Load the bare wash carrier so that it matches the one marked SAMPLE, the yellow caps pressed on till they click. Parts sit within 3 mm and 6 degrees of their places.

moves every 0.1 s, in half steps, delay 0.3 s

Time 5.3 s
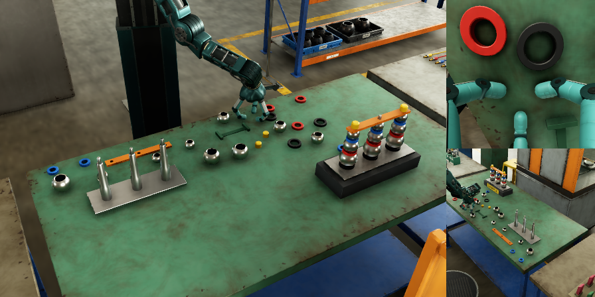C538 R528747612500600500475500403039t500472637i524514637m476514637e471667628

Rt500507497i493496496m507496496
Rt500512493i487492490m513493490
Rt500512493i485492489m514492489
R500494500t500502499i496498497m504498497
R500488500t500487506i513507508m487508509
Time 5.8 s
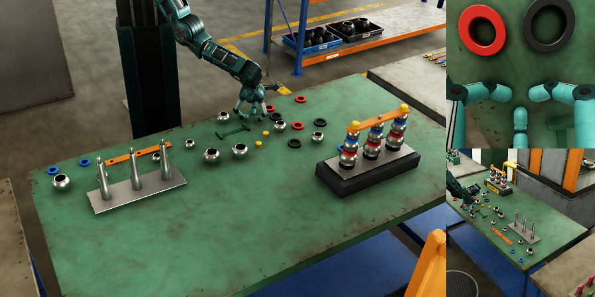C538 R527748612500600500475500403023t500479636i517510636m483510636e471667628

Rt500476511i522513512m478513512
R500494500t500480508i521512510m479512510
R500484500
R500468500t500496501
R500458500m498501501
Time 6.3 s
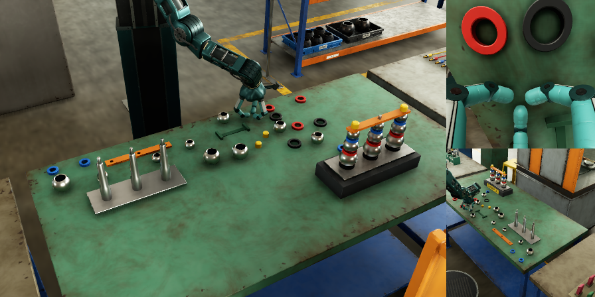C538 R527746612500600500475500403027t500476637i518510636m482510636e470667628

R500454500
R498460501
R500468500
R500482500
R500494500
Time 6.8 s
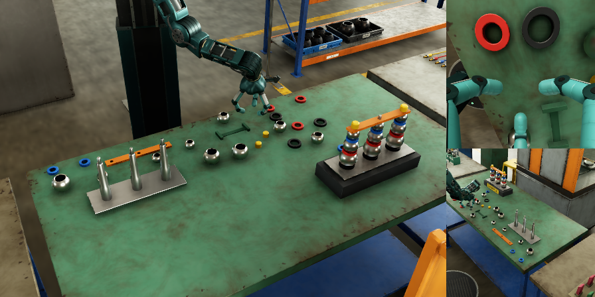C538 R528738612501600500474500403054t500465641i531518641m469518641e468669630

hold
hold
R514482497500504500500
R530462493500508500500
R550448492498512501500
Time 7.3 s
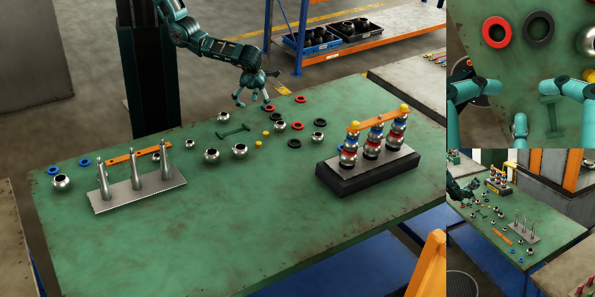C538 R527734612500600500475500403055t500464641i531518641m469518641e467669630

R563442495498516501500
R569440498500518500500
R565444500502518499500
R555456501502516499500
R539472502502512499500
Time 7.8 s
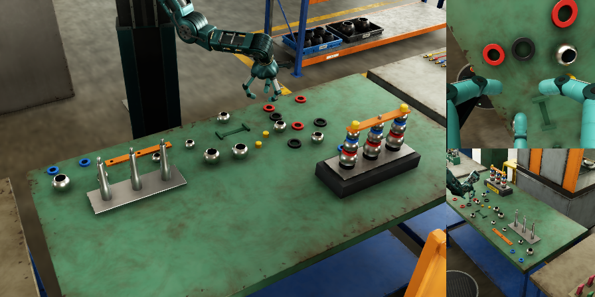C538 R539722610500600499465499407055t500464641i531518641m469518641e474664628

R520488503
R507496501
hold
hold
hold
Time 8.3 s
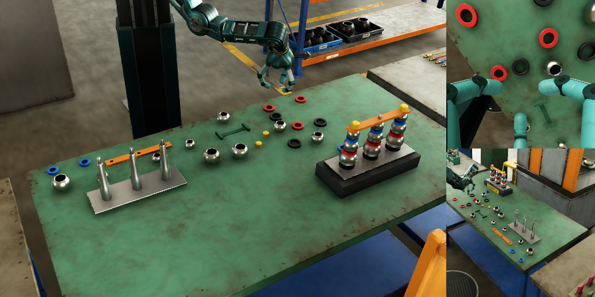C538 R550714611500600500455500411055t500464641i531518641m469518641e483656626

R499510498e500510500
R499524498e500524500
R500540500e500536500
R500550500e500540500
R500548500e500542500
R500544500e500542500
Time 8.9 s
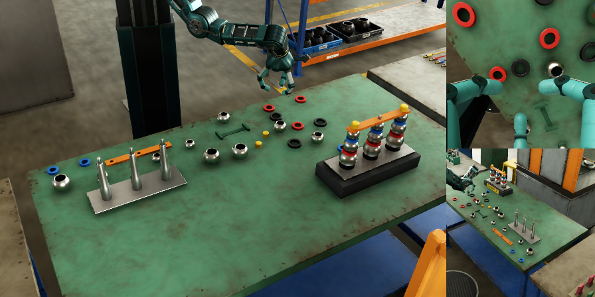C538 R550717611500600500455500411055t500464641i531518641m469518641e484659626

R500542500e500542500
R500540500e500542500
R500532500e500542500
R500518500e500534500
hold
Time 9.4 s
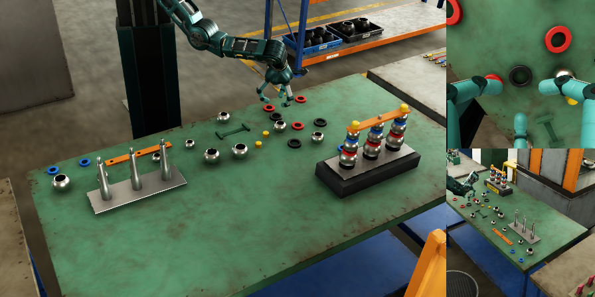C538 R550730611500600500455500411055t500464641i531518641m469518641e484670626

hold
hold
hold
hold
R500522500
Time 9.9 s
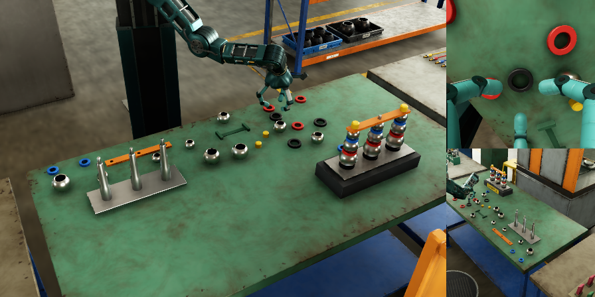C538 R550733611500600500455500411055t500464641i531518641m469518641e484677626

R498542501
R498550501
R500548500
R500538500
R500526500t500502498i497498496m503499496
R502518499t500509496i492496496m507496496
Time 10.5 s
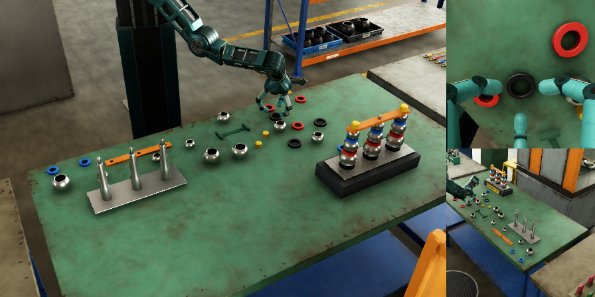C538 R550741611500600500455500411055t500464641i531518641m469518641e484676626

R500514500t500512496i490494496m510494496
Ri491495499m509495498
R497508499t500498501i498499498m503498498
Rt500505498i489494493m511493493
R497508499499500503500t500512494i481489487m519489488
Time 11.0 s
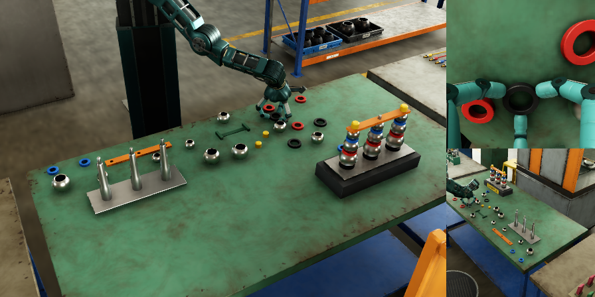C538 R550747611500600500455500411044t500471638i526515638m473515638e485674625

Rt500515494i480489487m520489487
Ri481489488m519489488
R497504499t500514495
R497496499i482489489e500490500
R497480499e500476500
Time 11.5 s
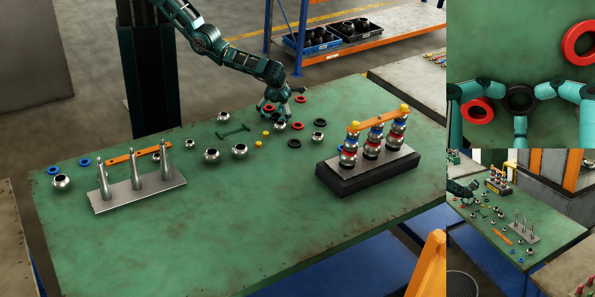C538 R550748611500600500455500411042t500470637i525514636m475515636e485674625

R500462500e498464501
R500448500e496462502
R498450501e496462502
R498458501e498462501
R500462500e500460500
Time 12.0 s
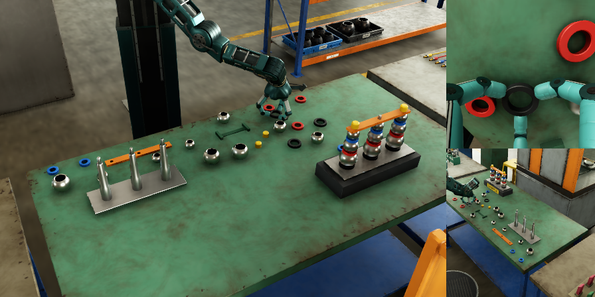C538 R550743611500600500455500411041t500470638i525514636m475515636e485670625

R500462500e500460500
R500464500t500514492m519489489e502458499
R500476500e504458498
Re504476498
hold
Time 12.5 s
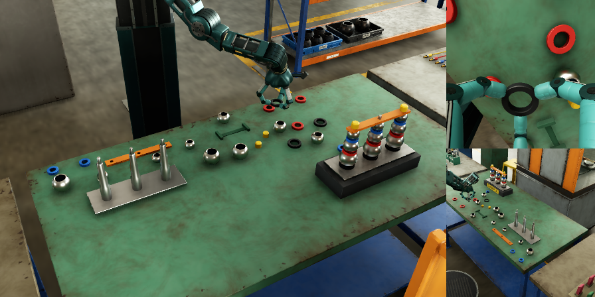C538 R550731611500600500455499411041t500470638i525514636m475515636e485659625

R500500500
hold
hold
R495490487500504500500
R491482471500510500500
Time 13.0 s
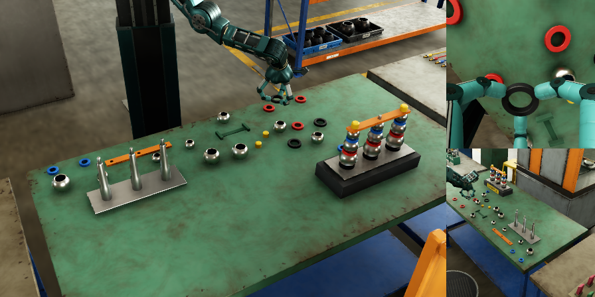C538 R550728611499600500455499411041t500471638i525514636m475515636e485654625

R486478451500516500500
R479474434500520500500
R469470419498526501500
R463468411498530501500
R458470411498530501500
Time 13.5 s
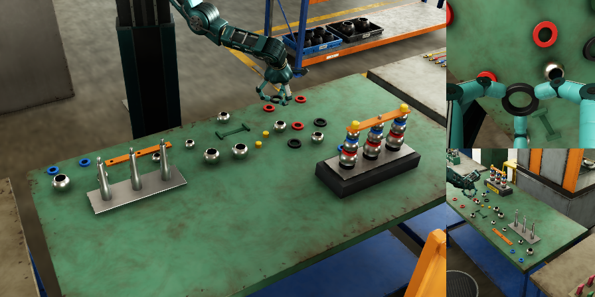C538 R548725605500600500449499414041t500471638i525514636m475515636e484655623

R455470413498530501500
R449470414499530503500
R443470417501530502500
R440472419500530500500t500515492m518488489
R437472422498530501500
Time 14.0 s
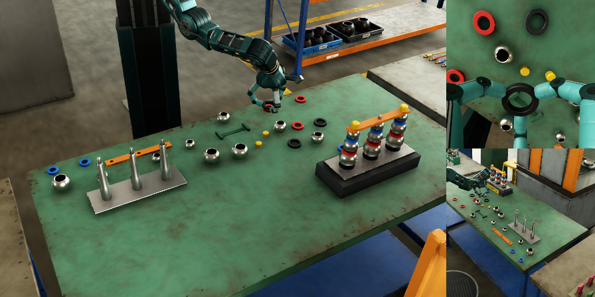C538 R539717582499600499428499430041t500471638i525514636m475515636e477655613

R432472425498532501500i483489490m518488490
R429474429498532501500
R426476432498530501500
R423476434500530500500i482489489m518488489
R420476438500532500500m518488489
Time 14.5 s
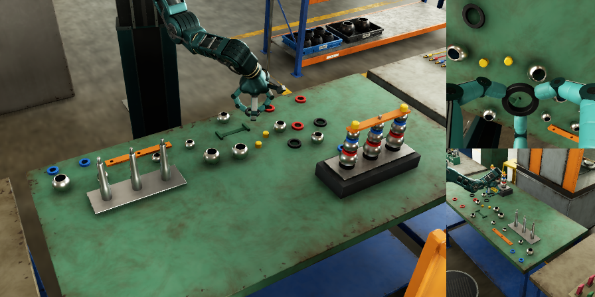C538 R522709560498600499411498454041t500471638i525514636m474515636e467655604

R416478442500532500500i482489490m518488489
R413480446500532500500i483489490m518488489
R411480450498532501500i483489490m518488489
R410480452498532501500i482489489m518488489
R408484458500532500500m518488489
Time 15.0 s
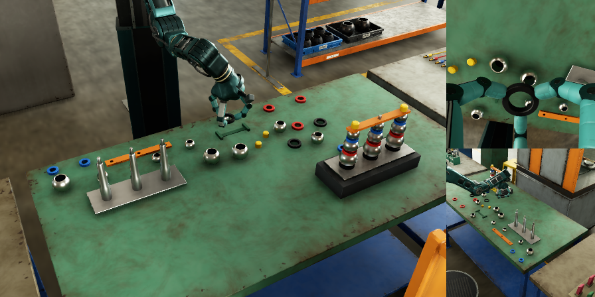C538 R501703542498600500402498482041t500471638i525514636m474515637e456655598

R405486461500532500500i482489490m518488490
R403492465500532500500i483489490m518488490
R402500468499532498500i483489490m518488490
R407510474499530498500i482489490m518488489
R433522483500522500500i482489490m518488489
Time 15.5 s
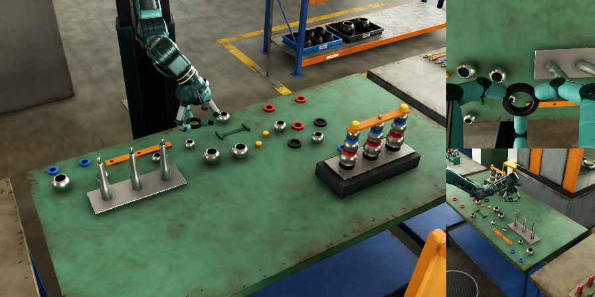C538 R477698529499600500401499512041t500471638i525514636m474515637e444655594

R460530492500514500500i482489490m518488489
R483520498i482489489m518488489
R497508499i483489489m518488489
R502500499498500501500i483489489m518488489
Ri483489489m518488489
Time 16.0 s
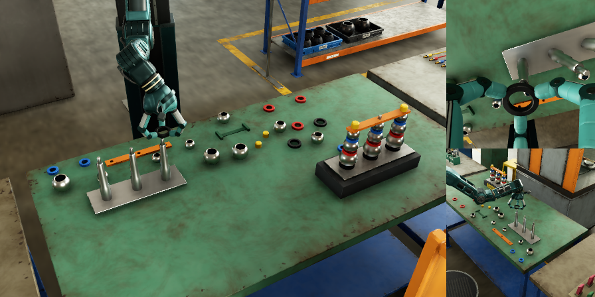C538 R456702523501600500406500535041t500471638i525514637m474515637e434657594

Ri483489489m518488489
R500502500i483489489m518488489
R500520500i483489489m518488489
R498540501i483489489m518488489
R498552501i483489489m518488489
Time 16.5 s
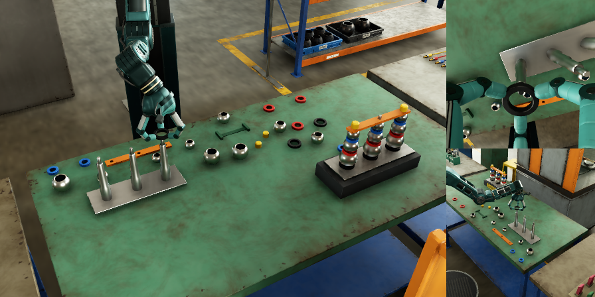C538 R456703523500600500407500536041t500471638i525514637m474515637e434657594

R499554498i483489489m518488489
R500556500t500515491i483489489m518488489
R500556500i483489489m518488489
R500552500i483489490m518488490
R500546500t500511495i486491493m514490493
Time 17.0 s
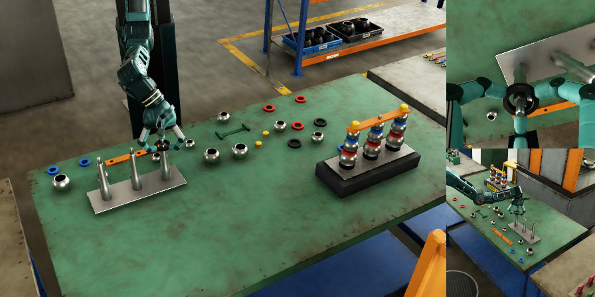C538 R455715523500600500407500536041t500471638i525514637m474515637e434658595

R500536500t500504499i495497498m505496498
R500524500t500499500i500500501m501500500
R500512500t500499500i501500500m499500500
R500506500t500498499i501501499m499501499
Rt500498499i501501499m499501499
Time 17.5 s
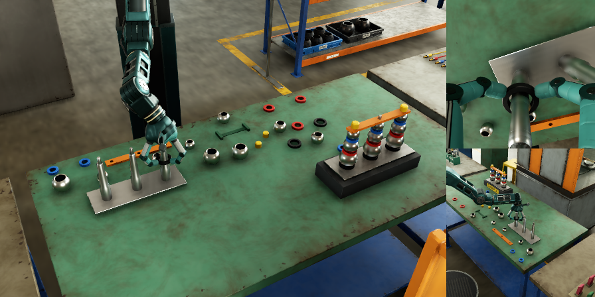C538 R455727523500600500407500536043t500471638i526515637m474515638e434657594

Rt500496503i505503504m496502504
Rm496502505
Ri503502503m497501503
hold
R500494500
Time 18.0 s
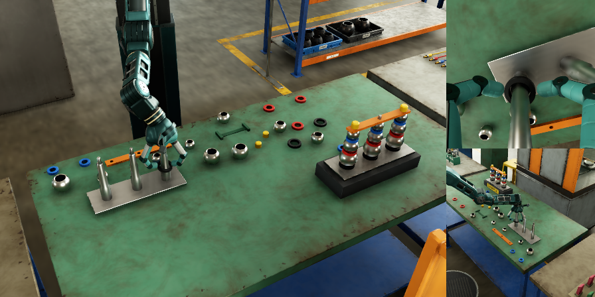C538 R455728523500600500407500536052t500466639i530517640m470517640e434657594

R500470500
R500442500t500499500
R500416500
R501402502t500498503i502501503m498501503
R504400503t500497506i504502506m497502506
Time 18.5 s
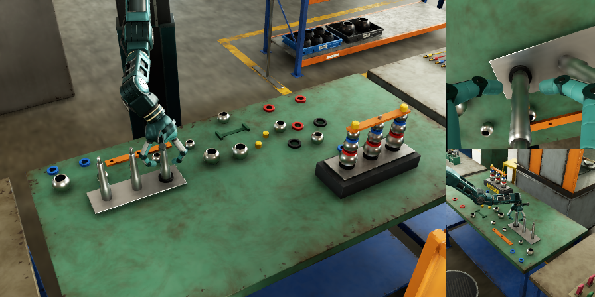C538 R455724523500600500407500536055t500465641i531518641m469518641e434658594

R510408506503502501500t500497505
R531436516503504501500
R552468527503506501500
R570504540504508503500
R581530548503510501500t500499500
